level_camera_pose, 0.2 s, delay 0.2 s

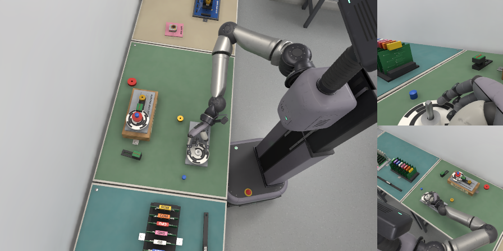R 125 1001 357, 15 58 -80, -98 -3 -20, 36, tips 12 6 105, 13 73 105, 6 36 62, -8 34 56. Base. Camera 1894, 8 90 42, 100 -9 0
R531750339515558420402497480036t500500500i500500500m500500500r500500500 B500500500

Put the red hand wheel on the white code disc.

R528744349512558419401497483036m500500499
